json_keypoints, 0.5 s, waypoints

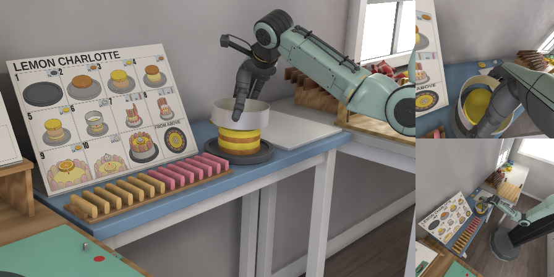R 467 -354 119, 26 -2 -97, -9 -100 0, 115, tips 20 -25 140, 27 137 142, 5 137 143, -16 133 142. Base. Camera 548 978 486, -1 -95 -32, -100 0 2
{"arm": {"points": [435.9, -351.0, 235.1, 473.0, -286.4, 119.2, 460.2, -421.0, 119.0], "thumb": [19.5, -25.0, 140.4], "index": [27.2, 137.0, 141.7], "middle": [5.3, 137.3, 143.0], "ring": [-16.2, 133.1, 141.8]}, "base": [0.0, 0.0, 0.000]}

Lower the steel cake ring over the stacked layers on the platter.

{"arm": {"points": [435.5, -351.1, 205.6, 472.8, -286.2, 89.9, 460.9, -420.9, 89.6], "thumb": [18.0, -18.7, 142.4], "index": [26.5, 126.1, 145.7], "middle": [5.3, 131.9, 144.2], "ring": [-15.4, 130.1, 142.8]}, "base": [-0.1, 0.0, 0.000]}
